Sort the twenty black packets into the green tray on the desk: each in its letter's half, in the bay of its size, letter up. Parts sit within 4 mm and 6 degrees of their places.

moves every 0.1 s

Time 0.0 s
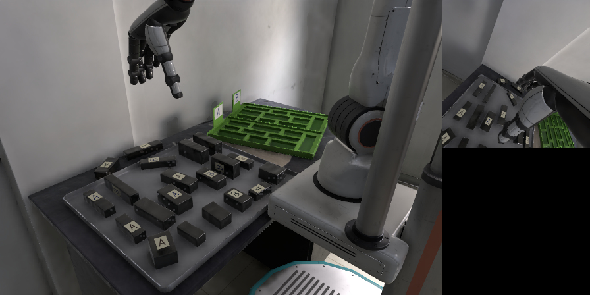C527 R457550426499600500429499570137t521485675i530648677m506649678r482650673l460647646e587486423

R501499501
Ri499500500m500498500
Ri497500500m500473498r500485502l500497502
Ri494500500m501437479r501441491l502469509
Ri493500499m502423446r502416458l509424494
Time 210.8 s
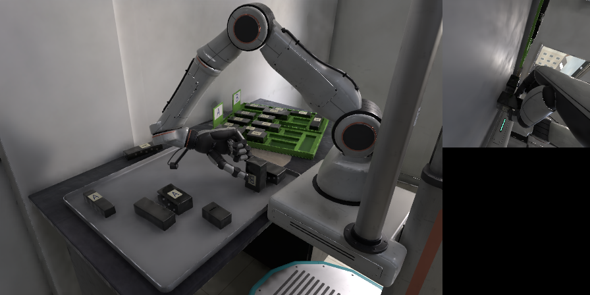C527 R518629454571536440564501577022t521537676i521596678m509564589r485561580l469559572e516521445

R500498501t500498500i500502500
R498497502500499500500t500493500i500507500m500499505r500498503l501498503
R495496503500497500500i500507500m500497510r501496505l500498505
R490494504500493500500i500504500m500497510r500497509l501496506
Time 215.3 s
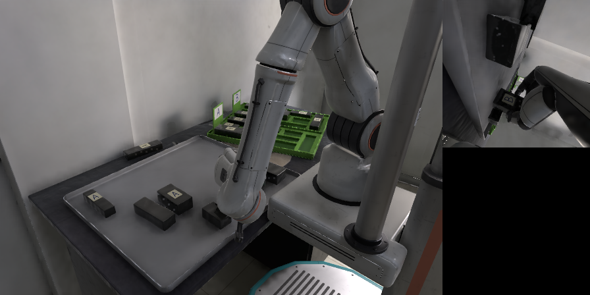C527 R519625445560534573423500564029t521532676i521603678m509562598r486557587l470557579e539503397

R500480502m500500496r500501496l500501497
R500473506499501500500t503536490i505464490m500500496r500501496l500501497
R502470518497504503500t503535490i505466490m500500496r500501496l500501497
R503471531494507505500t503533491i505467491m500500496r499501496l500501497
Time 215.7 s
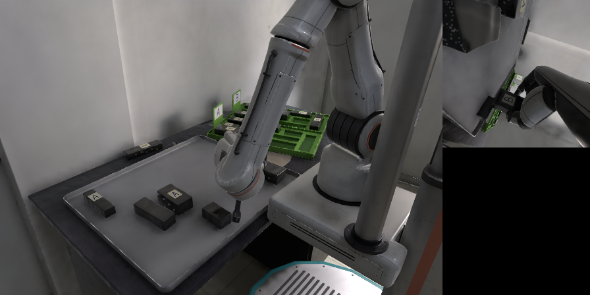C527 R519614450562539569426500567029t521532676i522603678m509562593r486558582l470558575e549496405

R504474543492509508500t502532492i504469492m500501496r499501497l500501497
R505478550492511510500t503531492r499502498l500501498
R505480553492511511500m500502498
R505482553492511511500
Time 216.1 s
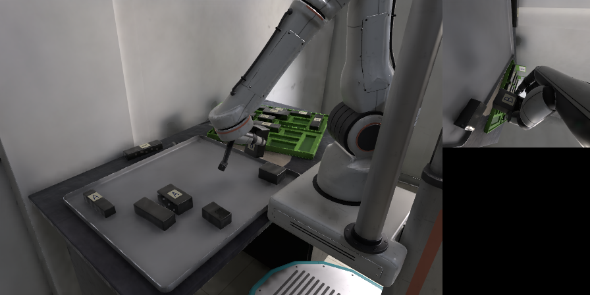C527 R521606471565556550438502579030t522532676i521603678m509564589r485560580l469559573e569489420

R505483551493510511500t502529493i504471493r500502499
R505482553494510512500t502528493i504472493
R505481554494511513500i504473493
R506481555495511514500t501527493
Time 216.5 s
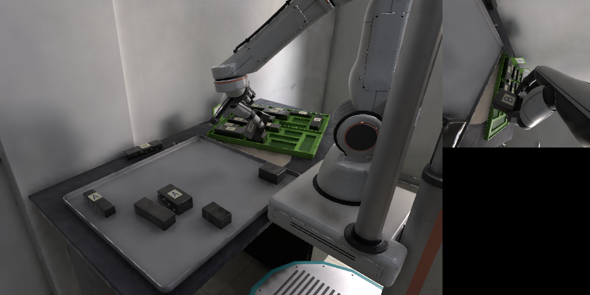C527 R523599493562573530454503589030t522532676i522603678m509564589r486561579l469559572e582488422

R506481557496511515500t502528493i503472493
R507481558496512516500t502531492i503469492
R507482562496513517500
R508485567497514518500
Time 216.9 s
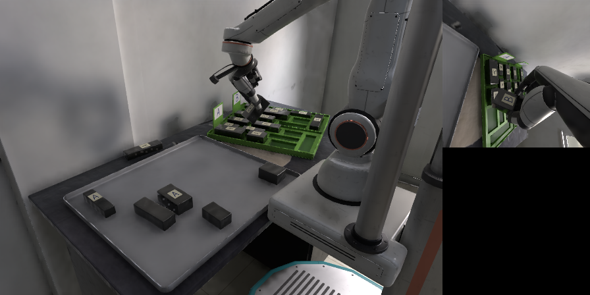C527 R526593518547588511472503596030t521532676i521603678m509564589r486561579l469559572e582488421

R509494567498514518500
R509504566499515518500t502530492i504471492
R510513567500516519500
R510518565502515519500
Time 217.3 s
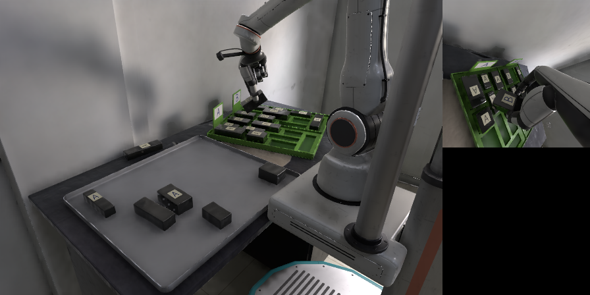C527 R528596546523597498494503600030t521532676i522603678m509564589r486561579l469559572e573489433

R511519565503515519500
R510520564504515519500t503531492i504469492
R510520564505515519500
R511521564505516518500
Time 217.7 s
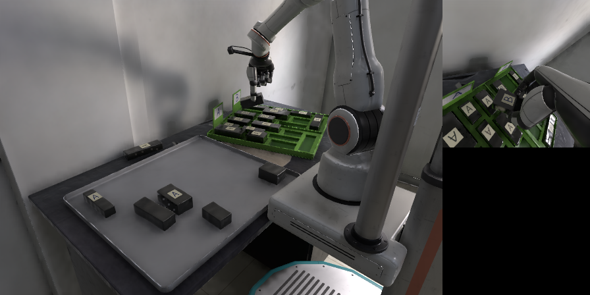C527 R531605573496600498515502599030t521532676i523603678m509564589r486561579l469559572e569494452

R511521564506516518500
R510523562507516518500
R509524555508515516500
R508525545508512513500
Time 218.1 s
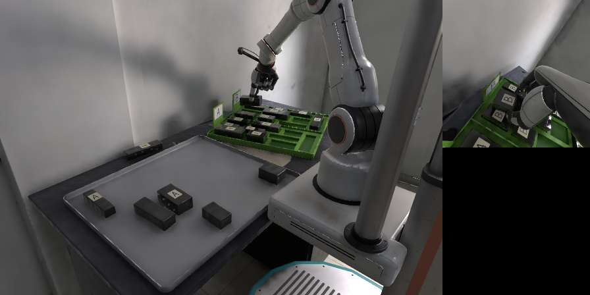C527 R534615599473596508536502593030t521532676i523603678m509564589r486561579l469559572e568504471

R506526531506509509500
R503524517504506506500
R501517508
R500510502
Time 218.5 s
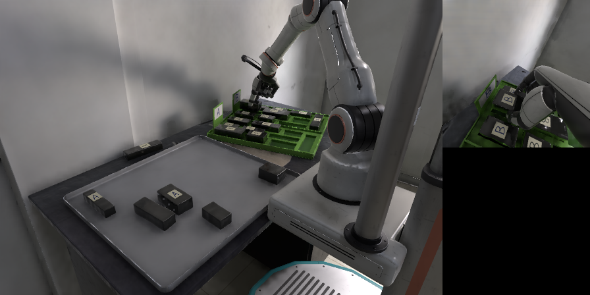C527 R535624606466593514542502591030t521532676i523603678m509564589r486561579l469559572e568511479

hold
R499501499
hold
R500499499501500500500
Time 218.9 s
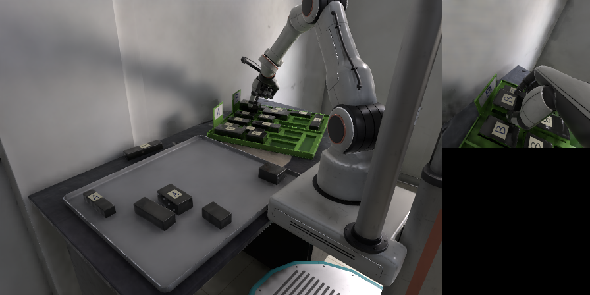C527 R534625606466593514542501591030t521532676i523603678m509564589r486561579l469559572e567511480

hold
hold
R500500499
R500502498500501498500
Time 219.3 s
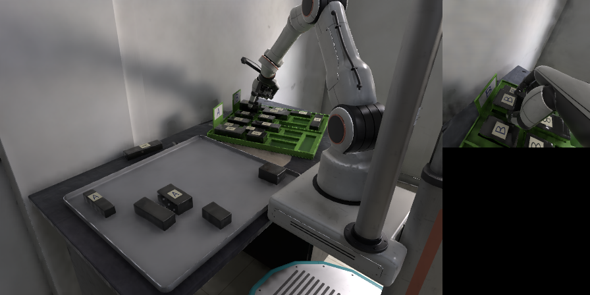C527 R534625606467593515542500591030t521532676i523603678m509564589r486561579l469559572e567511480

R500503497501502497500
R499503498
R500504499t504531492
R500504499
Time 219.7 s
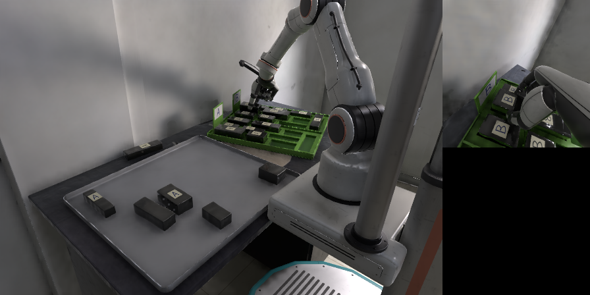C527 R534627606469594516543499590030t521532676i523603678m509564589r486561579l469559572e566512480

R500504499
R500504499
R500499499
hold
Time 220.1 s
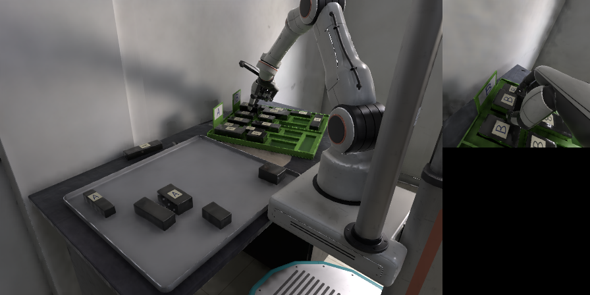C527 R534628606469594516543498590030t522532676i523603678m509564589r486561579l469559572e566512481

R500499499
hold
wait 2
R500497498
R500495498
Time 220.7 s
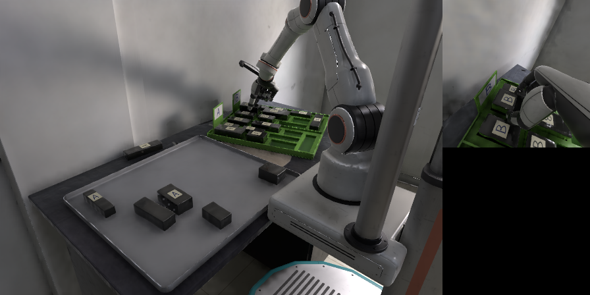C527 R534627606469594516543499590030t522532676i523603678m509564589r486561579l469559572e566512480

R500495499
hold
hold
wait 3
R500497498
